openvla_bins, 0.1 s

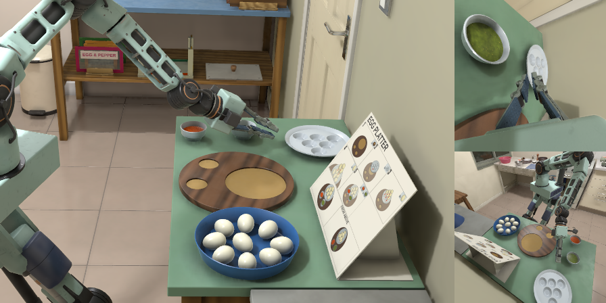R 114 -58 1710, 79 30 53, 49 -84 -25, 10. Camera 819, 5 -88 -48

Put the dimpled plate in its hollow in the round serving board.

131 131 129 128 128 128 19
